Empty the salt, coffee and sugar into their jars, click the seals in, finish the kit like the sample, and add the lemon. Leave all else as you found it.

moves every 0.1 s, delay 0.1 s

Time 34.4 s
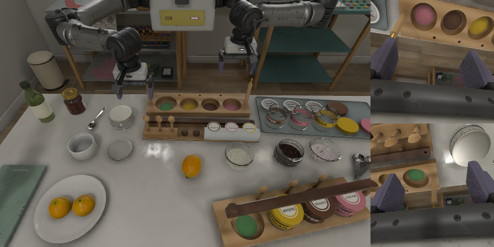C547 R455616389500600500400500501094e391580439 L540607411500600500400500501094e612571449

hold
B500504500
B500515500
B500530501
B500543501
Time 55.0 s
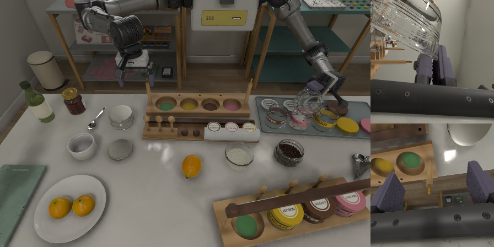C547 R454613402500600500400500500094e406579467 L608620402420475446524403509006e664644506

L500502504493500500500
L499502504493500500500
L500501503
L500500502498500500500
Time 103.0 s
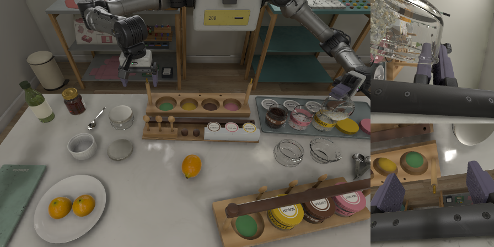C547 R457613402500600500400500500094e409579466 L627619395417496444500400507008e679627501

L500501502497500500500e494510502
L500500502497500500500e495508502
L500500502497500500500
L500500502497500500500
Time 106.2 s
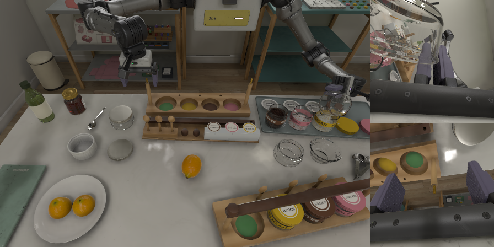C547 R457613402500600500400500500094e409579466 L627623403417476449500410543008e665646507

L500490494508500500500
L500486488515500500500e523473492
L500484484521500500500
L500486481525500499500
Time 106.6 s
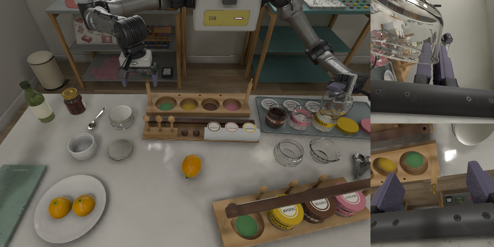C547 R457613402500600500400500500094e409579466 L627619400417482447501405532008e671640505

L500490479527500499500
L500492478528500499500
L500494479528500499500
L501496479529499499500
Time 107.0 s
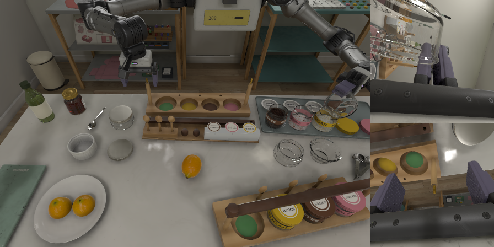C547 R457613402500600500400500500094e409579466 L627614391417505445500400492008e682621496

L501498478529499499500
L500500477529500500500
L499502476528500500500
L497504475528499499500
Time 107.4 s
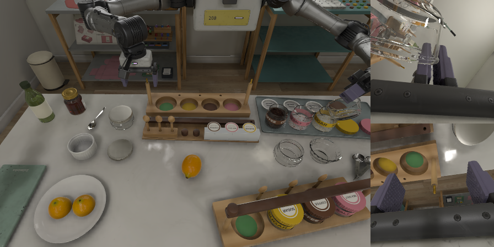C547 R457613402500600500400500500094e409579466 L627614382417528452499413451008e683610484

L494506475527498500500
L485508476524496501500
L474509478521493501500
L461510480518489502500
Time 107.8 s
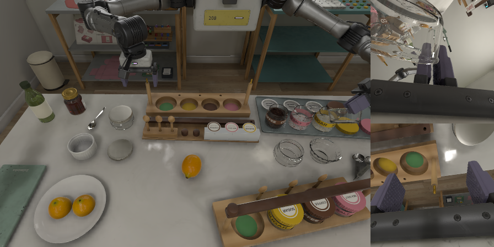C547 R457613402500600500400500500094e409579466 L624616371418545464501439421008e675606468

L453510481515487502500e482498478
L449511482514486503500e481497478
L448510482514485503500
L449510482514485503500
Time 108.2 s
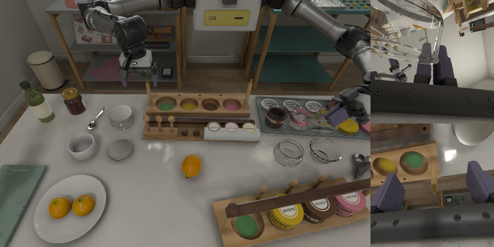C547 R457613402500600500400500500094e409579466 L605621362423551462518461410008e666605457

L448511482514486503500
L449511482513486504500
L448511482512485505500
L449514482512485506500
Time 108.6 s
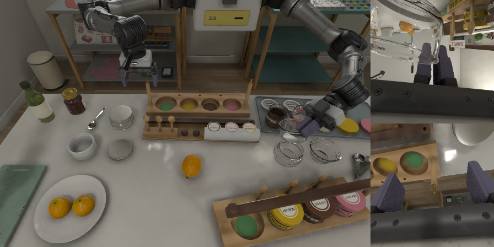C547 R457613402500600500400500500094e409579466 L583626354429556457539481410008e653604446

L451517483512486507500e460501479
L453522483511487508500e458504482
L455525484510487508500
L460527487509488507500
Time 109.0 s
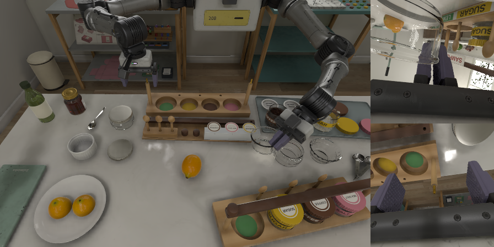C547 R457613402500600500400500500094e409579466 L561633346433557453558501418008e636605437

L467526489507491505500
L479522492505494504500
L489516496503496503500
L496511498
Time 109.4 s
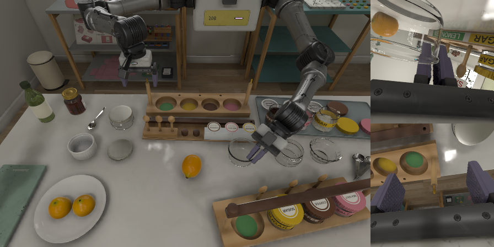C547 R457613402500600500400500500094e409579466 L546644341435557450568514428008e619610434

L499506500
L500503500
hold
hold
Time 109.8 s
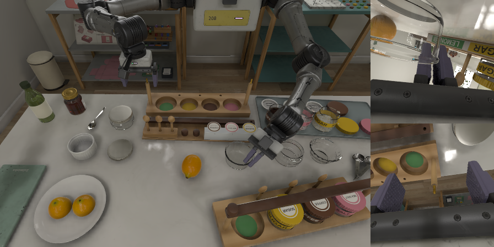C547 R457613402500600500400500500094e409579466 L545647341435556449569515429008e617611434

hold
L500500500501500500518
hold
L500499500500500500500
hold
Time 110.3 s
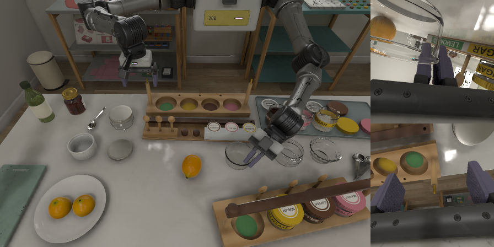C547 R457613402500600500400500500094e409579466 L545647341435557450569516429012e617611434

hold
hold
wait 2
L501495500
L502490500500501500500
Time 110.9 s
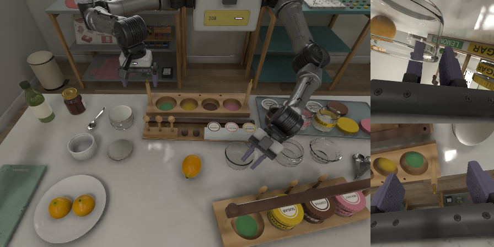C547 R457613402500600500400500500094e409579466 L545647341435557450569516429026e617611434

L504483503500507498500
L506480509501515496492
L510483520501528493500
L514489531501539491500
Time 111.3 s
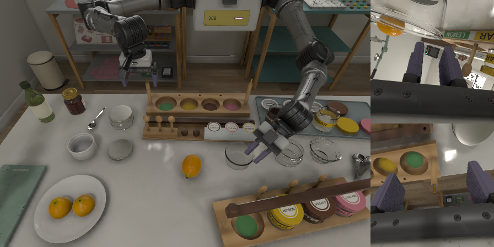C547 R457613402500600500400500500094e409579466 L548640344430560461557514419026e619608433

L518494538501547489500
L520496541501551488500e487477491
L522496541499553488500
L523496539496553488500
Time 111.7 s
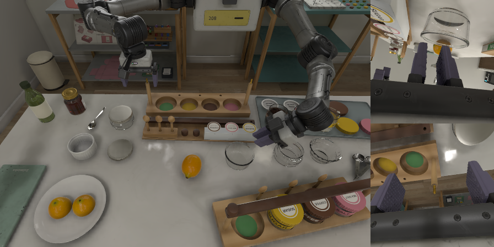C547 R457613402500600500400500500094e409579466 L556637360432572511493509401018e618602431

L525497539494553489500
L525497538492552491500
L526498536490552492500e516492500
L526497534489553492500e523486502
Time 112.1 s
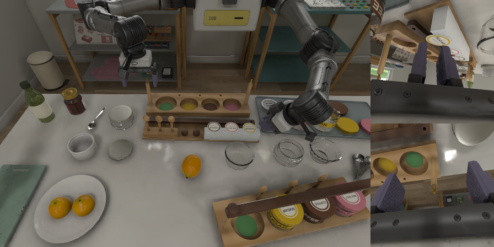C547 R457613402500600500400500500094e409579466 L566636376467584543426505433018e617596429

L526496533488553494500e529478502
L525497532488552497500e534475505
L525498532489552501500e538478509
L524499531489552504500
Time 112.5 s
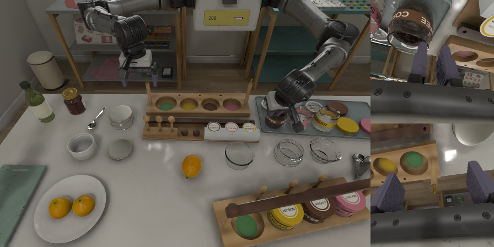C547 R457613402500600500400500500094e409579466 L577634390506593537400505503018e629588431

L522499530490552506500
L520498530492552509500
L519498531494552511500e541498522
L519499532496552512500e543496526
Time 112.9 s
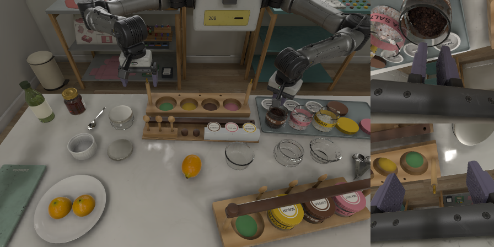C547 R457613402500600500400500500094e409579466 L586633404515598513431501572018e647584438

L518499530497549512500
L515498527498544511500
L511499521498534508500
L507499514499522505500
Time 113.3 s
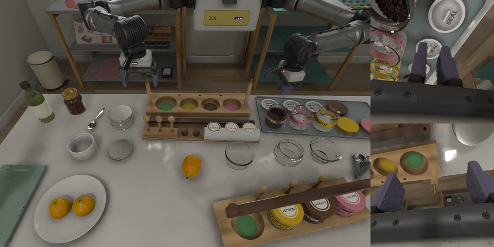C547 R457613402500600500400500500094e409579466 L593632416504600501494499600018e664584449

L503499507500511503500
L500500501500504501500
L500500500
L500500500
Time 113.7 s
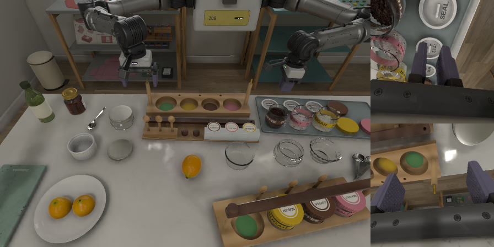C547 R457613402500600500400500500094e409579466 L594632419500600500509500600018e668584454

L499502500
L494509502500499500500
L488519504
L485531505
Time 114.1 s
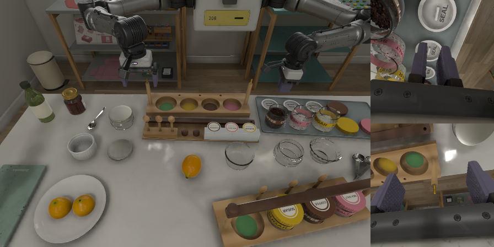C547 R457613402500600500400500500094e409579466 L593635419500600500508500600018e667585453

L485539504
L490540503e490518495
L495536501
L499525500
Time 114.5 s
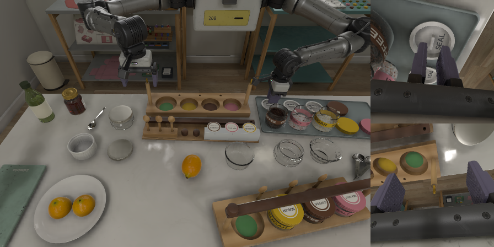C547 R457613402500600500400500500094e409579466 L587651421500600500508500600018e663593450

L500514500
L500506500
hold
hold
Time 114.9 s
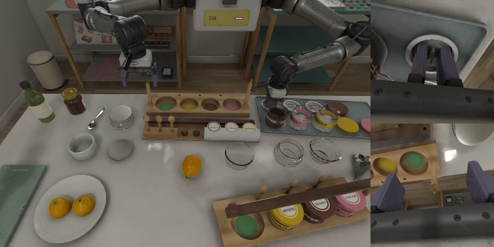C547 R457613402500600500400500500094e409579466 L587657421500600500508500600018e662597450

L500500500500499500482
hold
L500500499500500500500
hold
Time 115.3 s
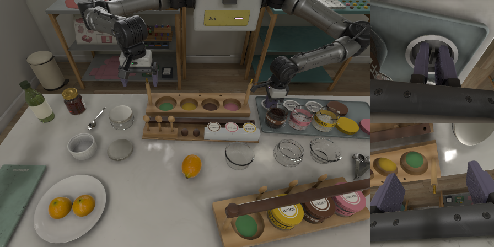C547 R457613402500600500400500500094e409579466 L587657421500600500507500600009e662597450

L500499500
hold
hold
hold
L500493500
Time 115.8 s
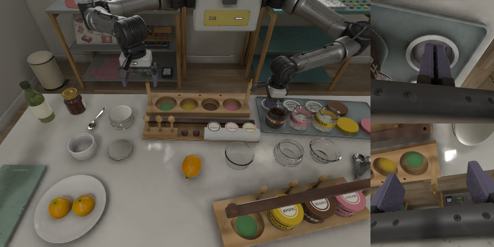C547 R457613402500600500400500500094e409579466 L587657421500600500508500600003e662597450

L500484500
L500472499
L500463496
L499459489
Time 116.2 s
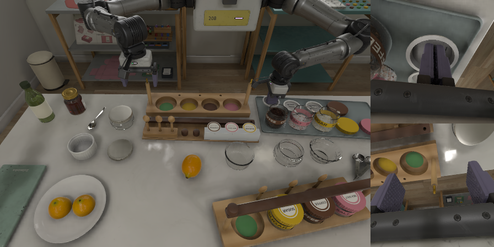C547 R457613402500600500400500500094e409579466 L587650421500600500508500600003e663594450

L498461481
L497473474e492484491
L497486471e489489490
L498497477
